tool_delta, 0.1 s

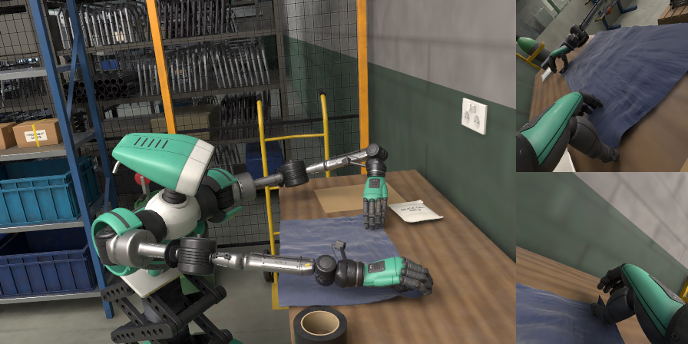R 321 614 893, 74 68 -2, 64 -71 -28, 29, tips 18 26 124, 21 70 126, 4 70 125, -13 71 122, -28 73 109. L 312 627 1316, 0 100 1, 33 -1 94, 91, tips 15 5 124, 21 -97 125, 4 -105 125, -13 -97 122, -27 -95 107. Camera 642, -3 31 95, 100 10 0

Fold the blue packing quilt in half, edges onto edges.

R486502502500499500508t492492500i500500500m500500500r500500500l500501500 L499504504499501500505t501505499i500498500m501504501r500499500l499496498
